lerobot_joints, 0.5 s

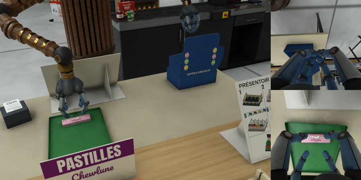R joints 86 78 -113 102 73 -70 0, 527 -567 78, 0 0 -100, 93 36 0, 83, tips 0 -52 179, 51 0 179, 0 51 179, -51 0 179. L joints 97 92 -110 133 68 -49 -30, 519 436 240, 41 -16 -90, -26 93 -28, 8, tips 0 17 176, 8 4 176, 0 -10 175, -9 4 175. Torso joints 440. Base. Camera 1477 -1027 735, -64 59 -49, 70 72 -5
{"right_j1.pos": 85.5, "right_j2.pos": 78.5, "right_j3.pos": -113.2, "right_j4.pos": 101.8, "right_j5.pos": 73.0, "right_j6.pos": -70.2, "right_j7.pos": 0.3, "right_grip.pos": 43, "right_thumb_x.pos": 0.0, "right_thumb_y.pos": -51.7, "right_thumb_z.pos": 179.2, "right_index_x.pos": 51.3, "right_index_y.pos": -0.1, "right_index_z.pos": 179.0, "right_middle_x.pos": -0.2, "right_middle_y.pos": 51.1, "right_middle_z.pos": 178.9, "right_ring_x.pos": -51.4, "right_ring_y.pos": 0.2, "right_ring_z.pos": 179.2, "left_j1.pos": 97.2, "left_j2.pos": 91.5, "left_j3.pos": -110.2, "left_j4.pos": 133.1, "left_j5.pos": 67.7, "left_j6.pos": -49.4, "left_j7.pos": -29.7, "left_grip.pos": 4, "left_thumb_x.pos": 0.0, "left_thumb_y.pos": 17.2, "left_thumb_z.pos": 175.9, "left_index_x.pos": 8.3, "left_index_y.pos": 3.7, "left_index_z.pos": 175.5, "left_middle_x.pos": 0.1, "left_middle_y.pos": -10.1, "left_middle_z.pos": 175.4, "left_ring_x.pos": -8.7, "left_ring_y.pos": 3.5, "left_ring_z.pos": 175.3, "t1.pos": 440.0, "forward.pos": 0.0, "left.pos": 0.0, "turn_left.pos": 0.0}

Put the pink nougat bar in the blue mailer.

{"right_j1.pos": 84.6, "right_j2.pos": 76.6, "right_j3.pos": -115.4, "right_j4.pos": 99.2, "right_j5.pos": 71.4, "right_j6.pos": -67.9, "right_j7.pos": -0.1, "right_grip.pos": 42, "right_thumb_x.pos": 0.0, "right_thumb_y.pos": -51.7, "right_thumb_z.pos": 179.3, "right_index_x.pos": 51.2, "right_index_y.pos": -0.1, "right_index_z.pos": 179.1, "right_middle_x.pos": -0.2, "right_middle_y.pos": 50.2, "right_middle_z.pos": 178.4, "right_ring_x.pos": -51.4, "right_ring_y.pos": 0.2, "right_ring_z.pos": 179.3, "left_j1.pos": 97.2, "left_j2.pos": 91.5, "left_j3.pos": -110.2, "left_j4.pos": 133.1, "left_j5.pos": 67.8, "left_j6.pos": -49.5, "left_j7.pos": -29.7, "left_grip.pos": 0, "left_thumb_x.pos": 0.0, "left_thumb_y.pos": 13.2, "left_thumb_z.pos": 173.1, "left_index_x.pos": 1.2, "left_index_y.pos": 2.4, "left_index_z.pos": 170.6, "left_middle_x.pos": -0.8, "left_middle_y.pos": -3.4, "left_middle_z.pos": 170.3, "left_ring_x.pos": -2.3, "left_ring_y.pos": 2.3, "left_ring_z.pos": 170.3, "t1.pos": 439.5, "forward.pos": 0.0, "left.pos": 0.0, "turn_left.pos": 0.0}
